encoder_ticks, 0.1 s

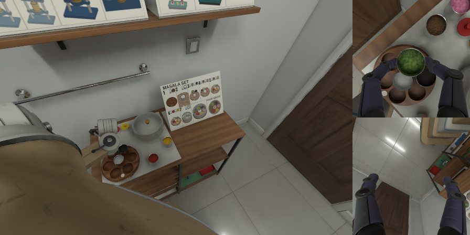R joints -13 139 18 121 -60 39 55, 302 -398 467, 0 0 -100, 0 100 0, 126, tips 0 -74 146, 0 74 147. L joints -18 26 -1 103 62 -97 145, 176 529 102, -12 34 -93, 94 34 0, 48, tips 0 32 146, 0 -33 146. Torso joints 671. Base. Head 33 49. Camera 78 43 758, 55 36 -76, 55 -84 0
1901,3627,2250,3419,1363,2486,2672,126,0,-74,146,0,74,147,1844,2347,2035,3223,2751,950,3702,48,0,32,146,0,-33,146,671,0,0,2048,2426,2607

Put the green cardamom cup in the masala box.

1901,3627,2250,3419,1363,2486,2672,126,0,-74,146,0,74,147,1846,2340,2039,3217,2750,957,3696,33,0,18,143,0,-12,141,671,0,0,2048,2426,2606
